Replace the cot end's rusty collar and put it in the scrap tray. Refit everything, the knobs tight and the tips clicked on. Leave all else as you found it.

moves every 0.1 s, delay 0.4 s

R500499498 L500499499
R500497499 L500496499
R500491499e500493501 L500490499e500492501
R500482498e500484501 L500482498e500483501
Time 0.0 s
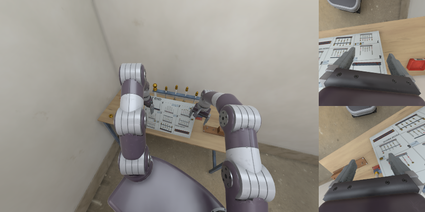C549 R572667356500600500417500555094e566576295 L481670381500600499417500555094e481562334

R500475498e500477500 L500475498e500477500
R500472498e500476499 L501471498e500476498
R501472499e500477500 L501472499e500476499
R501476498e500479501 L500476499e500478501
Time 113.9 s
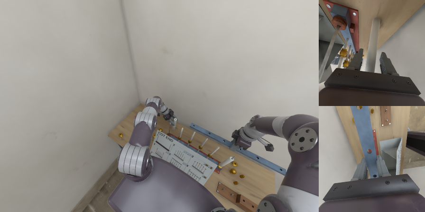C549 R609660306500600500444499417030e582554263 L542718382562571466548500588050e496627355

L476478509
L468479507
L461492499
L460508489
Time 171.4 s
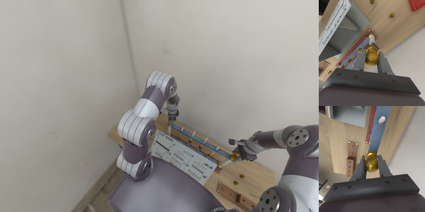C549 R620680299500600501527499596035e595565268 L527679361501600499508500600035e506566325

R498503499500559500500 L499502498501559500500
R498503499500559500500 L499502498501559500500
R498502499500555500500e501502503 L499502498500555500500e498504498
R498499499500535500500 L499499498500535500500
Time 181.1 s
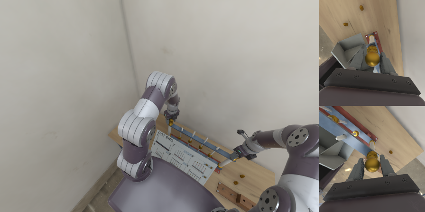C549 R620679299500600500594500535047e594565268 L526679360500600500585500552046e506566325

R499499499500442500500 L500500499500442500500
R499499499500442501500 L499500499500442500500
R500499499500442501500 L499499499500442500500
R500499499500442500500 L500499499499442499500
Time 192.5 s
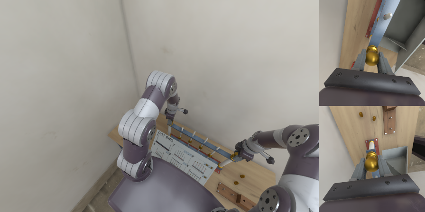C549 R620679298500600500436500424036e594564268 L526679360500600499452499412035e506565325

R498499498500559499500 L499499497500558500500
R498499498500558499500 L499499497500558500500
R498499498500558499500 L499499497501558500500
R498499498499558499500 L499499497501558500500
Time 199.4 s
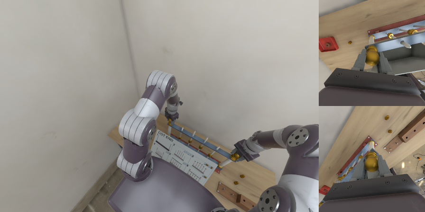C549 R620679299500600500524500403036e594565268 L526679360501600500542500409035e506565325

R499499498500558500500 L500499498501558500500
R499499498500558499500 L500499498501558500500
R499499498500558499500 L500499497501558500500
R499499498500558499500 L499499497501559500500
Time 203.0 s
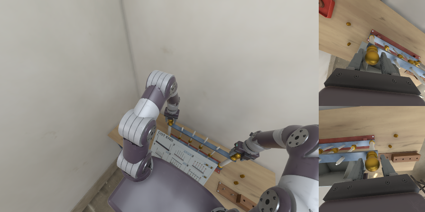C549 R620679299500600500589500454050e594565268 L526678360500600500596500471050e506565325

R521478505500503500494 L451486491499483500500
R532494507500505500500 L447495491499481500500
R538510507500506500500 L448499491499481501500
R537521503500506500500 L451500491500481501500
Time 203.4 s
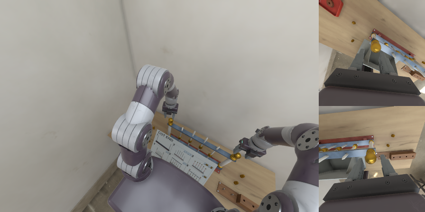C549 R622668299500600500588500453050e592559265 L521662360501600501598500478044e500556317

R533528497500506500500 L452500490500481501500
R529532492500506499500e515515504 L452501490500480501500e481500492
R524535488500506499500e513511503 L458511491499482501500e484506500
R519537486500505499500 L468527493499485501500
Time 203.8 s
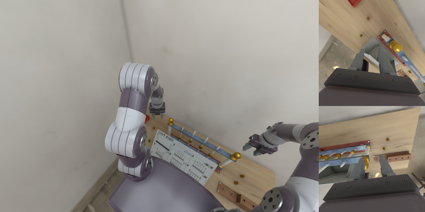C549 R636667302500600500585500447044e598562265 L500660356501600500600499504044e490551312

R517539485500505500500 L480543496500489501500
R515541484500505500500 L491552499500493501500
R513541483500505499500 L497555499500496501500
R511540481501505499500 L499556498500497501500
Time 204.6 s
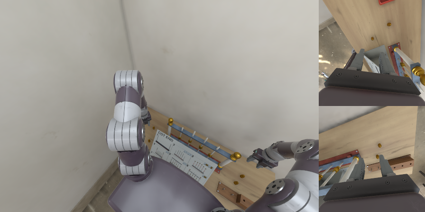C549 R653697292499600499575500434044e617584267 L479685353501600499592500539044e479562323

R506539489500502499500 L501555498501498500500
R504537492 L503553496501498500500
R501533494 L506545494
R500527497 L508534493
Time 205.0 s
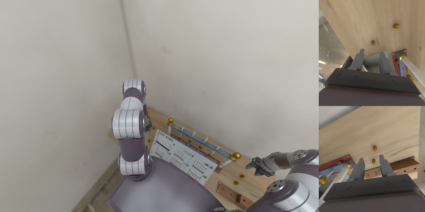C549 R657714285499600500571500430044e623597266 L479708353500600499590500543044e479580336

R500517498 L507521494
R499507499 L503510496
R499501499500501500500 Le500504487
hold
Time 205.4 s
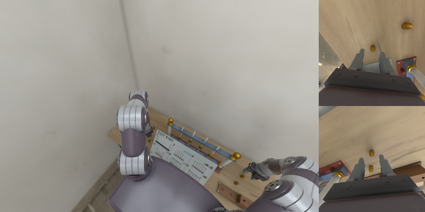C549 R659729282500600499570500429044e627611264 L481728352500600499589500545044e480600341

hold
hold
hold
hold
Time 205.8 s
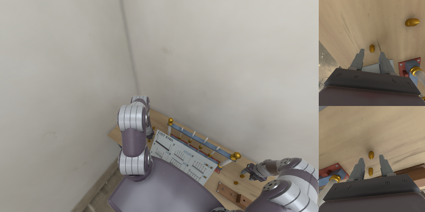C549 R659732282500600499570500428044e627615265 L482733351500600500589500545044e481607339

R499511500 L500511500
R498522500 L500522501
R498526500 L500526501
R500522500 L499522500
R499516499e496520497 L499515499
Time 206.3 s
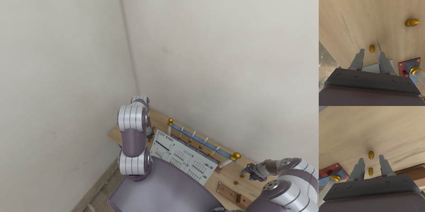C549 R659732282500600499570500428044e627615265 L482733351500600500589499545044e481607338

R499510499 L499509499
R500504499 L500505499
R500501500
hold
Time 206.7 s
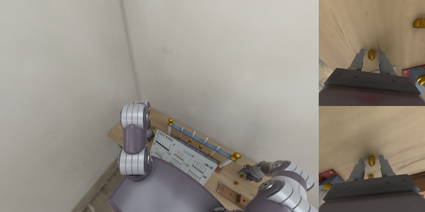C549 R658743282499600499570500428044e626625264 L482743351500600500589500545044e481616339

R499499500501500500460e499501501 L499499499500501500460e500501492
R499499499501500500460 L499499499500501500460e500501493
R499499499500500500474 L499499499500500500477e500501497
hold
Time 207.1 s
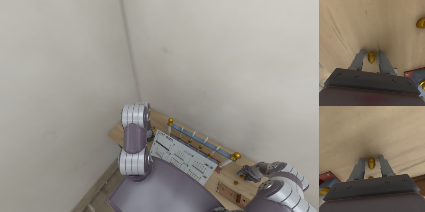C549 R658745282500600499570500428044e626629264 L483745352500600500589500545044e481619339

hold
hold
R500490499 L497487501
R499481498 L495474503
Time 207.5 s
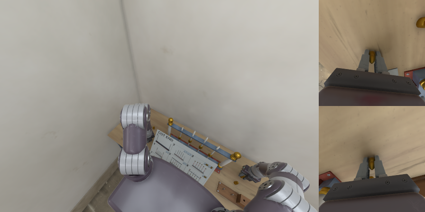C549 R658745282500600500570500428020e625629264 L482745351500600500589500545019e481619338

R496473497 L493461505500498500500
R491470496500499500500 L492453504500497500500
R486467496 L494447502
R483466495500499500500 L497445501
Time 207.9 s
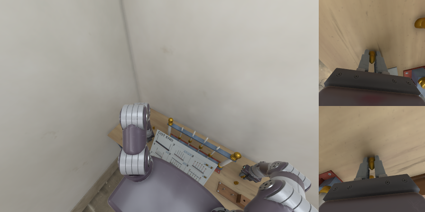C549 R658742282500600500570500428020e625627264 L482741352500600500589500545019e481617337

R480465493 L499445500499499500500
R479465492500498501500 L499444500
R478466492 L499444499
R478465492499498501500 L499444499
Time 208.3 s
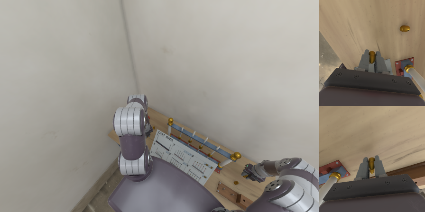C549 R654730281501600500570500429020e625614264 L480722353500600501588499547019e479600334

R478465493 L500444499
R478465493500498501500 L500444500
R478465493500498501500 L500444500
R478466492500498501500 L501445499
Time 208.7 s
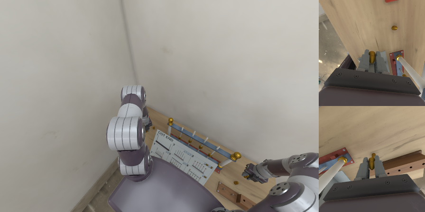C549 R646716278501600500572500430020e621597263 L479699354500600501588500548019e479580326

R478466493500498500500 L511450496499504500500
R477465493500497500500 L522459494499508500500
R477466495500496501500 L535475491499513500500
R477467498499496501500 L543490490500517499500
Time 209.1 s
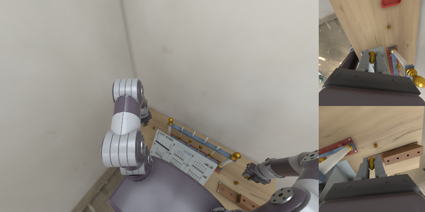C549 R637701276501600500574500432020e614582261 L480676354500600501588500548019e480564314

R476468503499494501500 L547498488500519499500
R474469508500492501500 L547499488500520499500
R474472513500490501500 L548500488499520499500
R474475517500489501500 L549500488499519499500
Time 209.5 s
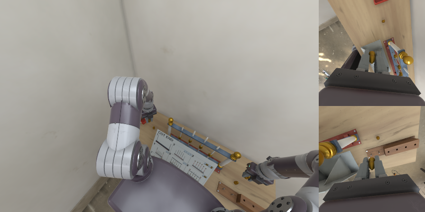C549 R628687274501600501577500436020e605568258 L490662351499600500593501536019e484555304

R475479523500488501500 L551499488500519498500
R476483527500486501500 L552499487500519498500
R478489532500486501500 L553500486499519499500
R480494535500487501500 L554500486499518499500
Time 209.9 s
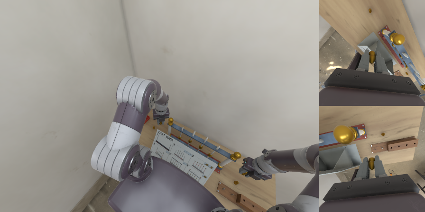C549 R618675278501600500584499445020e593558256 L510662346499600500600501508019e490555302

R482497536501488501500 L555499487500517499500
R484499535501488500500 L554499486500516499500
R485500532501489500500 L553500486500515499500
R487500529501491500500 L549500486499513499500
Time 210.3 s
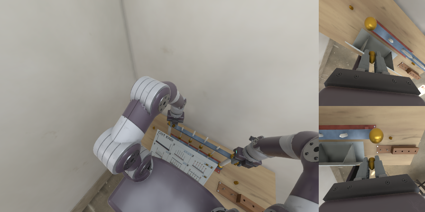C549 R608669290501600499592499462020e585554258 L531662341499600500598501482019e499556303

R489500525501493501500 L540499489499510499500
R491500520501495500500 L529499492500507499500
R494499511500497500500 L516499495500504499500
hold
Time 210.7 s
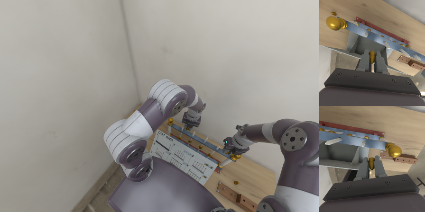C549 R602669303501600500597499477020e581556265 L553662335498600501592502461019e510559303

hold
L499499499500500499500
hold
hold
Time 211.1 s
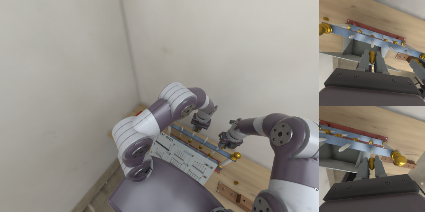C549 R599669310500600500599500483020e579558270 L563662333499600500588501453019e517562303

hold
R500507505 L501507504
R501514509 L503514508
R501514508 L502514507
R501510504 L501509503
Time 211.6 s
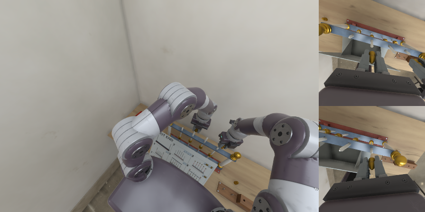C549 R599669310500600500599500483020e580558270 L563662333500600500588500453019e517562303

R499506499 L499506500
R498505498 L498505498
R499505498 L498505498
R500505499 L500505499
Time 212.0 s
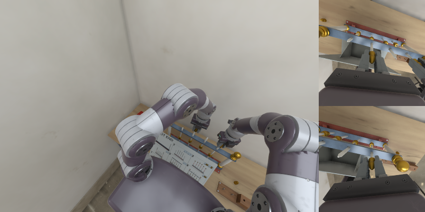C549 R600674313500600500599500483020e581562274 L564667335500600499588500453019e520565305

R500505500 L500505500
R499505500 L500505500
R499505499 L499505500
R499505499 L499505499
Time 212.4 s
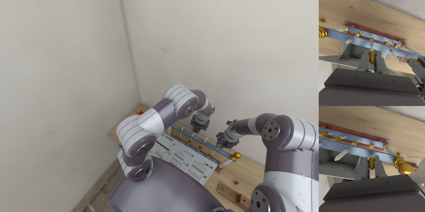C549 R600677313500600500599500483020e582564275 L564669335500600500588500453019e521566306

R499503499
hold
L499502500
hold
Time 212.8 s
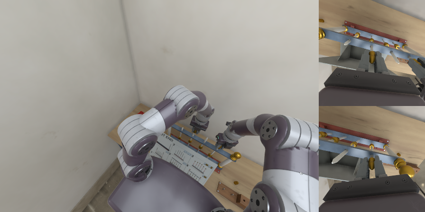C549 R600679313500600500599500483020e582565276 L564672335500600500588500453019e521568307

hold
R499503498500500500514 L499502499500500500514
hold
hold
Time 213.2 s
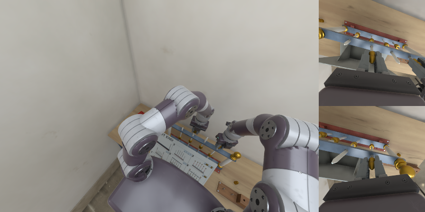C549 R600679314501600500599499483020e583566277 L565672336500600500588500453019e522568307

hold
R499496499 L499496498
R499486499 L499487498
R499476499 L500476499
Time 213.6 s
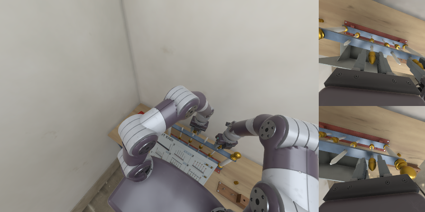C549 R600680313500600500599500483034e582566277 L564673335500600500588500453033e522568307

R501471498 L501472497
R502473496 L502474495
R501483497 L502484496
hold
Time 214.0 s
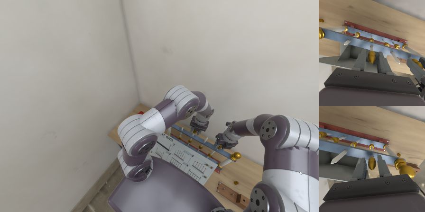C549 R600678313500600500599500483034e582565276 L564671335500600500588500453033e521567306

R500499500
R500500500500500500467 L499500500500500500467
hold
L499499498
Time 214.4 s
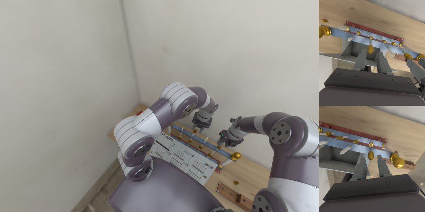C549 R600668312501600500599500483034e580559271 L565661334500600500588500453033e519562304

hold
L499500499
R500503500 L499503500
R499507500 L499507500
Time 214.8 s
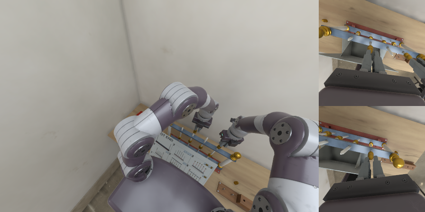C549 R600668312500600500599500483000e580559270 L565661334500600500588500453000e518562303

R499508499 L500508499
R499508499 L499510499
R499511498 L498513499
R500514499 L498515500499500501500
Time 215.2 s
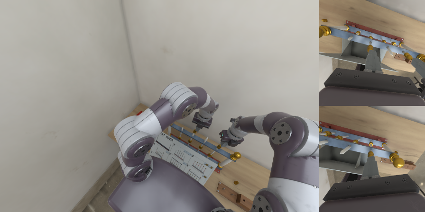C549 R601669312500600500599500483000e580559271 L565662334500600500588500453000e519563304

R500514499 L499515500
hold
hold
hold
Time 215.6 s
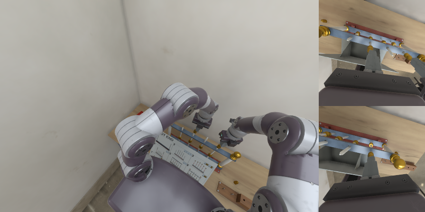C549 R601670314501600501599499483000e582560273 L567663335501600501588500453000e521564306

R501503499498500501540 L499503500498500501540
R502492498498500501540 L498492503498499501540
R503481491499502500540 L492488517499495501532
R503472483500504499510 L485488531500491500500
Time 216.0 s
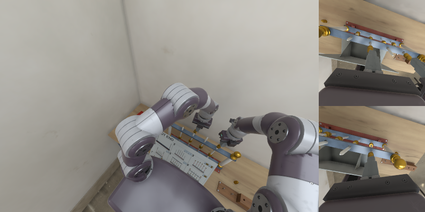C549 R601670314501600502599499483000e582560274 L567663336501600502588500453000e521564306

R505478473500506499500 L479499541500488500500
R509490466500508500500 L478508546501487500500
R514504463500510500500 L478514550501486500500
R517514462499511500500 L478516551501487500500
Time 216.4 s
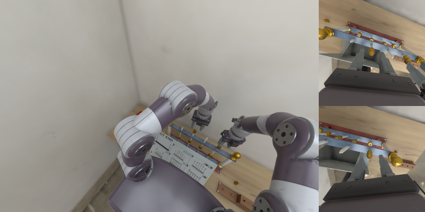C549 R601665310500600500598500482044e579558268 L563660339499600500590501457044e517562304

R518521462499512500500 L475519549501487500500
R519524465499513500500 L472521544501488500500
R520528469500513500500 L467525538501488500500
R522532474500512500500 L464529532501489500500
